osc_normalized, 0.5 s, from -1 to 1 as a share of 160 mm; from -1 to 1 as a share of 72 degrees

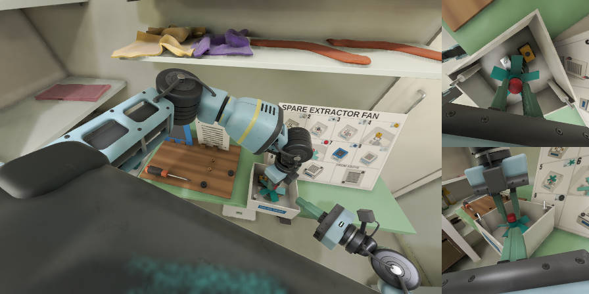R 388 -124 950, 47 85 -25, 87 -49 0, 0. L 425 -38 935, 0 0 -100, 83 -56 0, 24. Base. Camera 114 32 1418, 61 27 -74, 41 -91 0

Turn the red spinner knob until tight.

[0.000, 0.000, 0.000, 0.000, 0.000, 0.000, 1.00, 0.000, 0.000, 0.000, 0.006, 0.002, -0.808, 0.73, 0.000, 0.000, 0.000]
